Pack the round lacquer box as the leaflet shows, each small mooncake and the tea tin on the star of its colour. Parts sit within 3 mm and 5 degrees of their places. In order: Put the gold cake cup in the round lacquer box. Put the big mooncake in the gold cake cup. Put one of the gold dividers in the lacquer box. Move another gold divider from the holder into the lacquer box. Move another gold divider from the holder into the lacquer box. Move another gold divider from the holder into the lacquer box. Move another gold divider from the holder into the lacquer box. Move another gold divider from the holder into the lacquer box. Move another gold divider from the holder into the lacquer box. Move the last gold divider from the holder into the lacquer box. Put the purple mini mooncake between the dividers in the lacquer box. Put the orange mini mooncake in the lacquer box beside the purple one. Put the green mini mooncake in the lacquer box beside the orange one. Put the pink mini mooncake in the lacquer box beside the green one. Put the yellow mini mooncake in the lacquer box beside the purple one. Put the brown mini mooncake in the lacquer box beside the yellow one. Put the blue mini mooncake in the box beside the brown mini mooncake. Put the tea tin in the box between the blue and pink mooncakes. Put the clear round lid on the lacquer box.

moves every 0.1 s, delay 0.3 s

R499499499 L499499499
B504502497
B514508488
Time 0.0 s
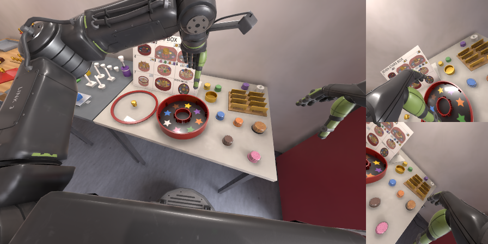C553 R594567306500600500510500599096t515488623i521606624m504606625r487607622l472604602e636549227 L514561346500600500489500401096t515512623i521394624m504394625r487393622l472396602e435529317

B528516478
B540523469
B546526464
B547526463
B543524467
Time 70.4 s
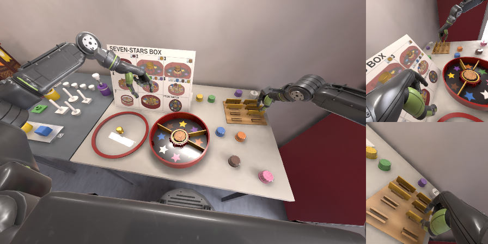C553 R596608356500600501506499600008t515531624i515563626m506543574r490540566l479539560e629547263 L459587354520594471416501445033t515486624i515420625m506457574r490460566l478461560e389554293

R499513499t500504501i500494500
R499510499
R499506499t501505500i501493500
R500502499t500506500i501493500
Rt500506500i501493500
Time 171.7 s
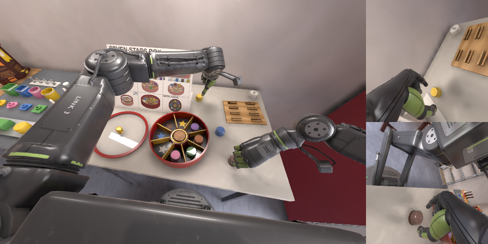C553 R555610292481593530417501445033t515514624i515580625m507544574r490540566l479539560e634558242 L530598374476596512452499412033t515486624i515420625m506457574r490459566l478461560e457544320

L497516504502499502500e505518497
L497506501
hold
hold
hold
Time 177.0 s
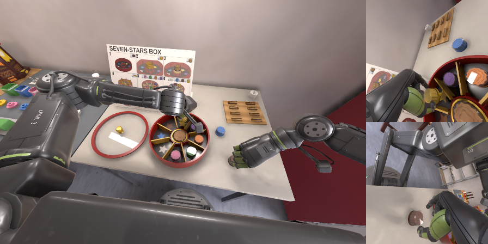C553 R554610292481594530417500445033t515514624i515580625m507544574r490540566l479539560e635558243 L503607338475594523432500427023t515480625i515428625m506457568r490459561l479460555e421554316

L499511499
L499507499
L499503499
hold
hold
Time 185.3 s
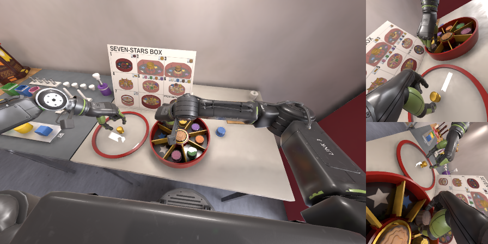C553 R485613334511594531406500534023t515520625i514572625m507544568r490541561l478540555e578569304 L429611328502600500417502445026t515482625i515425626m506457574r490460566l479461559e370550252

hold
Rt500503500i501498500
Rt500499500i500499500
Rt500498500i500502500
Rt500498500i500502500
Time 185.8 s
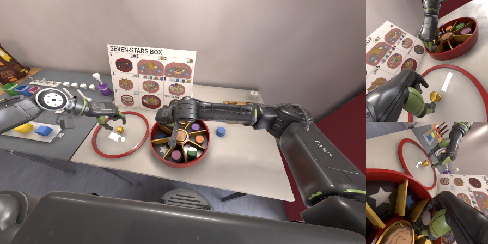C553 R485615334511594532406500534023t515520625i514572625m507544568r490541561l478540555e578571304 L429611328502600500417502445026t515482625i515425626m506457574r490460566l479461559e370550252

Ri500502500
Rm500500501r500500501l500500501
Ri500501500m500500503r500500502l500500502
Rt500501500m500500504
R500497499m500500504r500500502l500500502
R500494499r500500502
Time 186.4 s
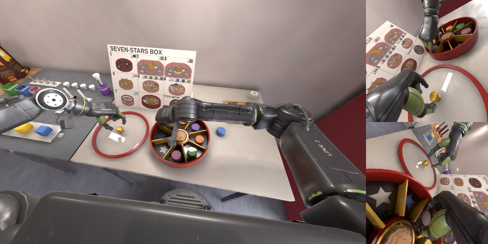C553 R485615334511594531406500534026t515518625i515574625m507544569r491541561l478540556e578571304 L429611328502600500417502445026t515482625i515425626m506457574r490460566l479461559e370550252

R501488499
R501482499r500500502l500499501
R506479500498501501500t500495500i500505500r500499501
R516478499495503502500m499500501
R530480499492504504500l501500501
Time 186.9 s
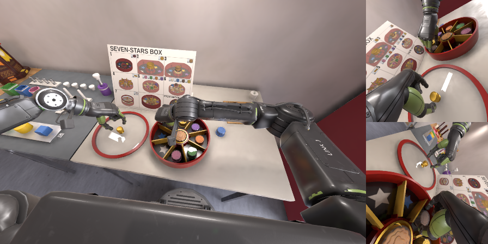C553 R485612334511594531406500534026t515519625i515575625m507544573r491541565l478540558e578569304 L429611328502600500417502445026t515482625i515425626m506457574r490460566l479461559e370550252

R544484498489505505500
R552489498487506506500e545494480
R555493498486507507500
R556496498486507507500
R556500498486506507500
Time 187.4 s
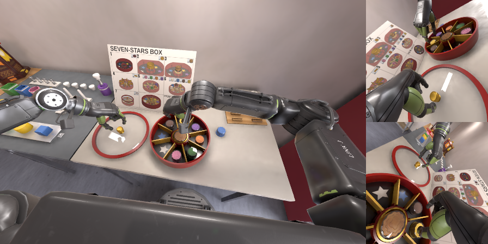C553 R497602333508598520408499540033t515514625i515580625m506544574r491540566l479539560e590565301 L429611328502600500417502445026t515482625i515425626m506457574r490460566l479461559e370550252

R555503497487506507500
R555506497487506507500
R552509498487506508500
R547513498488506508500
R536515498489505507500
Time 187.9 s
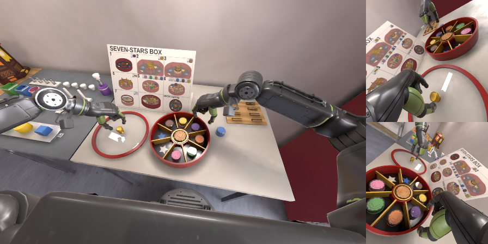C553 R526601332495600495414498550033t515514625i515580625m506544574r491540566l479539560e613565284 L428610328502600500417502445026t515482625i515425626m506457574r490460566l479461559e370550252

R523516498491504506500
R511513499494503504500
hold
hold
R500499499500500500500
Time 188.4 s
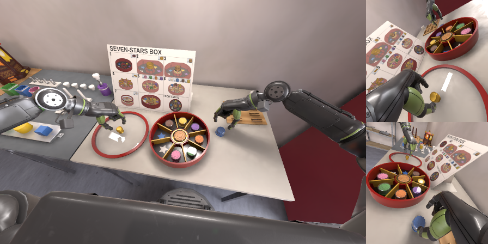C553 R546608330480595476419498559033t515514625i515580625m506544574r491540566l479539560e623569271 L428611328502600500417502445026t515482625i515425626m506457574r490460566l479461559e369550252

hold
hold
R501505499
R501511499
R500513499e499503500
R500511499500499500500t500507500i500495500e499501501
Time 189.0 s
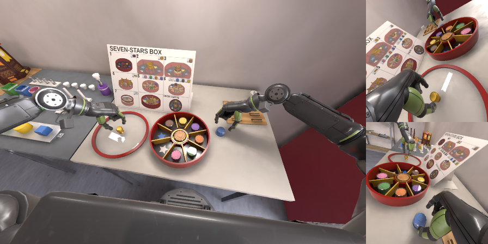C553 R547610330478594474420498560033t515514625i515580625m506544574r491540566l479539560e623570270 L428611328502600500417502445026t515482625i515425626m506457574r490460566l479461559e369550252

R500508499
R501505498500500500500i500495500
Rt500505500i500495500
R501500499t500505500i500495500
Rt500505500i500494500
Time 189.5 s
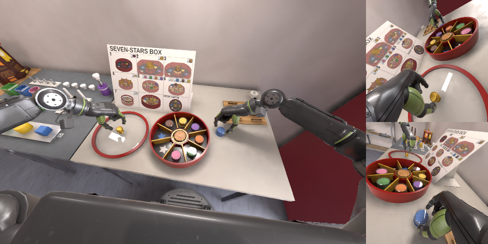C553 R547616330478594473420498559026t515518625i515576625m506544574r491540566l479539560e622571270 L428611328502600500417502445026t515482625i515425626m506457574r490460566l479461559e369550252

Rt500503499i500496499m500500499l500500499
Rt500504499i500496499m500500497r499501498l500500498
Rr500500497l500500497
Rt500506499i500495499m500500497r500500497
Ri501494499m500500497r500500497l500500498
R500499499
hold
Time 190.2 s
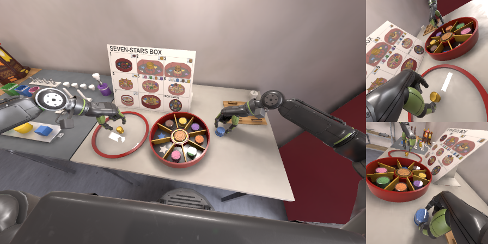C553 R548617330478594473420498560022t515522625i515573625m506544572r490540564l479540558e622572270 L428611328502600500417502445026t515482625i515425626m506457574r490460566l479461559e369550252

hold
R500498499
hold
R500499499
R500497499
R501493499
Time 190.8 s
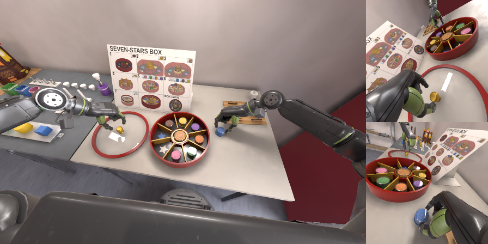C553 R547616330478594473420498560021t515522625i515573625m506544569r490540561l479540556e622572270 L428611328502600500417502445026t515482625i515425626m506457574r490460566l479461559e369550252

R499485499
R495475499500501500500
R485466498
R472462497500501500500
R460464496500502500500
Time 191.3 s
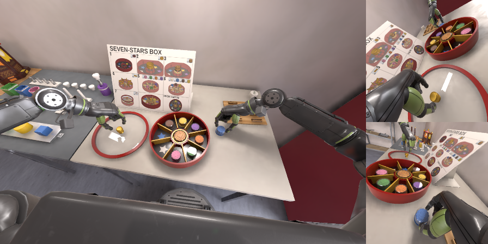C553 R547613330478594473420498560021t515522625i515573625m506544569r490540561l479540556e622571270 L428611328502600500417502445026t515482625i515425626m506457574r490460566l479461559e369550252

R452471495500502500500e483489527
R448479494500502500500e478489530
R447485494
R446490494500502501500
R445495493
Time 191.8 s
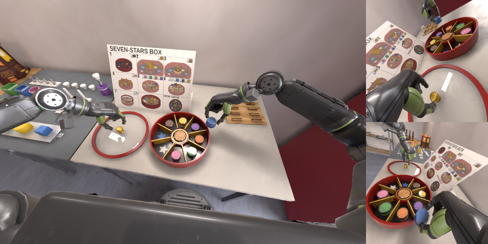C553 R530596329478594474421498562021t515522625i515573625m506544569r490540561l479540556e617565280 L428611328502600500417501445026t515482625i515425626m506457574r490460566l479461559e369550252

R445499493500502500500
R446504493500502500500e460498526
R449508494501502501500
R455514494501502501500
R467518495
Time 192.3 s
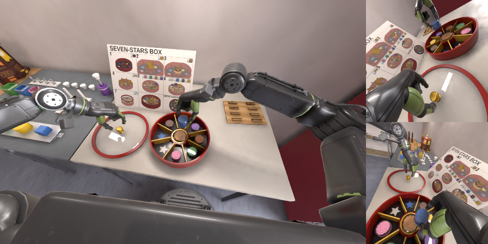C553 R500592326477594473423499564021t515522625i515573625m506544569r490540561l479540556e599563296 L428611328502600500417501445026t515482625i515425626m506457574r490460566l479461559e370550252

R481518496
R493513498500501500500
R499506498t501505499r500501499l500501499
hold
R501499499501500501500
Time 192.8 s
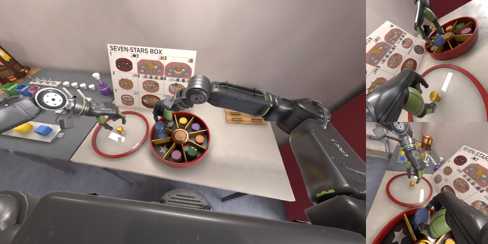C553 R479600323476594474425499566021t515522625i515573625m506544569r490540561l479540556e583566303 L429610328502600500417502445026t515482625i515425626m506457574r490460566l479461559e370550252

hold
hold
R501504500
R502511500
R502517499
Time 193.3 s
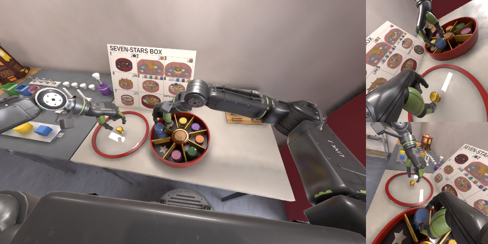C553 R478602323475594475426499567021t515522624i515573625m506544569r490541560l478541555e583567303 L429610328502600500417502445026t515482625i515425626m506457574r490460566l479461559e370550252

R501519499
R501518499
R501516499e499504499
R501511499e499503499
R501506499
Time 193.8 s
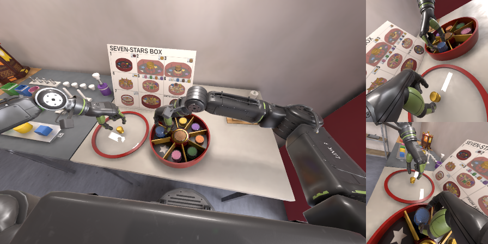C553 R478609324475594475426499567021t515522624i515573625m506544569r490541560l478541555e583571302 L429610328502600500417502445026t515482625i515425626m506457574r490460566l479461559e370550252

R501503499
hold
hold
Rt501504500i500496500
Rt500501500i500499500
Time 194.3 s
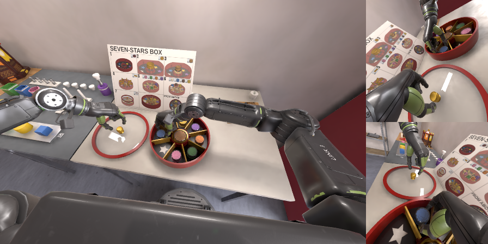C553 R478615324475594475426499567021t515522624i515573625m506544569r490541560l478541555e583574301 L429611328502600500417502445026t515482625i515425626m506457574r490460566l479461559e370550252

Rt500499500i500501500
Rt500498500i500502500
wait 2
Rt500498500m500500502r500500502l500500501
Rm500500504r500499503l501499503
R501498499t500499500m500500504l501498503
R501495499r500500502l500499503
R501491499m500500502r500500502l500500502
R501485499r500500502
R503481500t500495500i500505500
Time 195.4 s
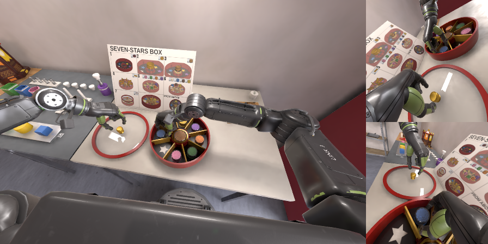C553 R479615324475594475426499567026t515518625i515575625m506543573r490540563l479539558e583574301 L429611328502600500417502445026t515482625i515425626m506457574r490460566l479461559e370550252

R512482505501501499500
R524486512503502497500i500504500r500500501
R537491518504503496500i500502500
R546493523505503495500
R550494525505503495500
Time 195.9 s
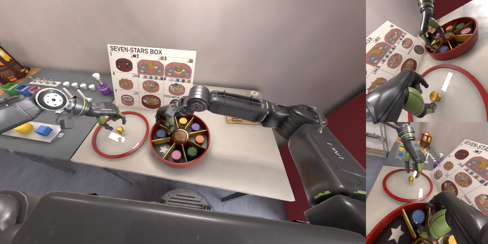C553 R482607326476594476427499568032t515514625i515579626m506543574r490540565l479539559e585570302 L429611328502600500417502445026t515482625i515425626m506457574r490460566l479461559e370550252

R549495524505502495500e527488487
R549496524505502494500
R549497525505503494500
R549497525505503494500
R550498525506503494500
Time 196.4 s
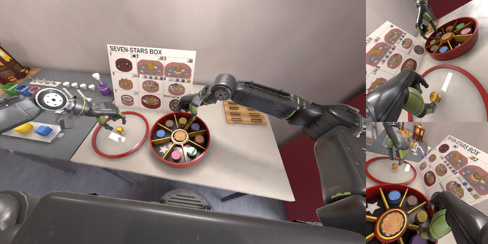C553 R507604339484598486430499571033t515514625i515580626m506543574r490540566l479539559e599564296 L428611328502600500417502445026t515482625i515425626m506457574r490460566l479461559e370550252

R550498525506503494500
R550499524505503495500
R550499524505503494500e512493490
R549500525505503494500
R548499525505502494500
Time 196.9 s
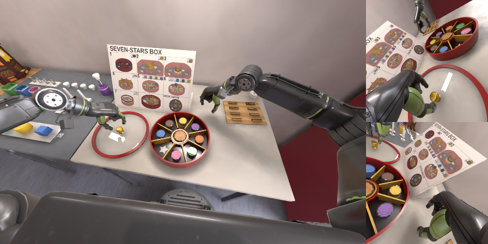C553 R534603354494600497434499575033t515514625i515580626m506543574r490540566l479539559e609561289 L428611328502600500417502445026t515482625i515425626m506457574r490460566l479461559e370550252

R549500525505502494500
R550500525505503494500
R550501524505503494500
R549501524505503494500
R549502525505503493500
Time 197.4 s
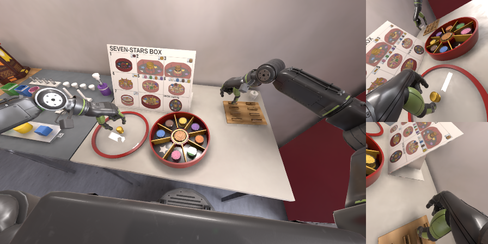C553 R561604368505600506437498578033t515514625i515581626m506543574r490540566l479539559e614559284 L428611328502600500417502445026t515482625i515425626m506457574r490460566l479461559e370550252

R549502525505503493500e496497505
R548503524504503494500
R544504523505503494500
R539506520505503493500
R529507514504502494500
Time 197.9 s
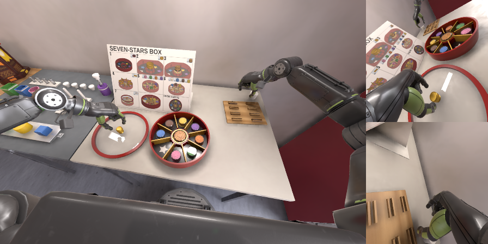C553 R588605382517598513442499581033t515514625i515581626m506543574r490540566l479539559e614559285 L428610328502600500417502445026t515482625i515425626m506457574r490460566l479461559e369550252

R519507508503501496500
R509505503502501497500
hold
R500499499
hold
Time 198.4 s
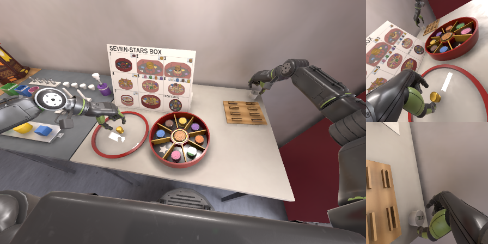C553 R604609391526595519445499584033t515514625i515581626m506543574r490540566l479539559e610561288 L428610328502600500417502445026t515482625i515425626m506457574r490460566l479461559e369550251

R500500499
R499504499
R498509498500500501500
R499512498
R500511499t500506500i500495500
R500508499
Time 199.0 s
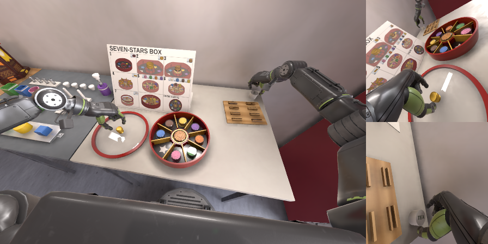C553 R604611391527594519445499584033t515514625i515581626m506543574r490540566l479539559e609561289 L428610328502600500417502445026t515482625i515425626m506457574r490460566l479461559e369550251

R500504499i500495500
Rt500504500i500495500
Rt500504500i500495500
R500499499t500504500i500494500
Rt500503499i500497499
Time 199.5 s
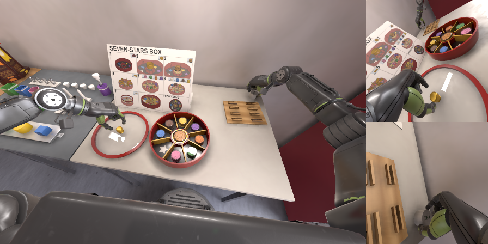C553 R604616391526595519445498584025t515519625i515575626m506543574r490540566l479539559e609564289 L428610328502600500417502445026t515482625i515425626m506457574r490460566l479461559e369550251

Rt500507498i501493498m500500497r500500497l500500498
hold
Rt500508499i500493499m500500497r500500497l501500497
R501495499i500493499m500500497r500500497
R500490498500499500500m500500497l501501498
R495483495500495500500m500500497r500500497l500500498
R489479490500490500500m500500497r500500497l500500498
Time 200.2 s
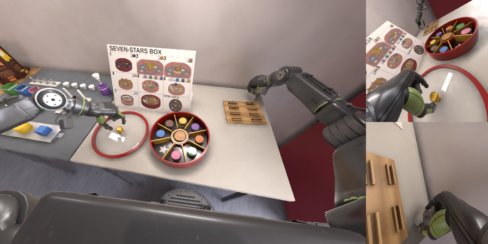C553 R604616391526595519445498584022t515521624i515573625m506543571r490540563l479539557e609564289 L428610328502600500417502445026t515482625i515425626m506457574r490460566l479461559e369550251

R479479483500485500500e512492490
R470481476500482500500m500501498r499501498l500501498e514494488
R464484473500481500500e513496487
R462487471500481501500e511499488
R462490471499481501500m500500499r500502499l500501499e508499491
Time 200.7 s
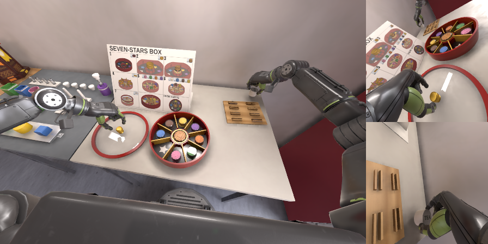C553 R599608387524594523434498575022t515521624i515573625m506543566r491540559l479540554e613561286 L428610328502600500417502445026t515482625i515425626m506457574r490460566l479461559e369550251

R462492471499481501500
R461493471499481500500
R461493471500481500500
R461494471500480501500
R462494471499480501500
